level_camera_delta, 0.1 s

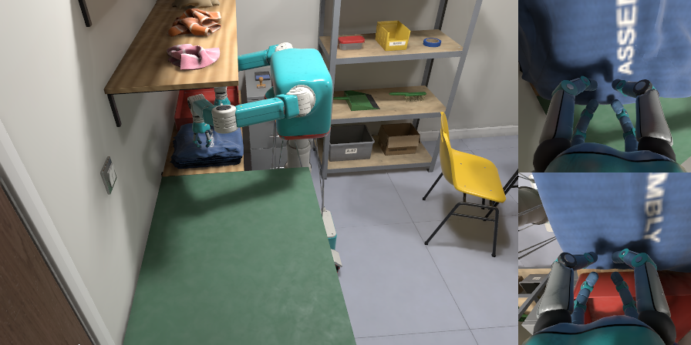R -226 994 1767, 0 100 -1, -73 0 68, 32, tips 0 -23 124, 23 0 123, 0 23 123, -22 0 123. L -306 996 1548, 1 100 0, 67 0 74, 33, tips 0 23 123, 23 0 123, 0 -23 123, -23 0 123. Base. Camera 1112, -3 61 79, 100 4 0

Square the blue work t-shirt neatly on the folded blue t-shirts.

R509501500500500500499i500500500m500500500r500500500 L491501500500500500501t500499501i500500500m500499501r500500500
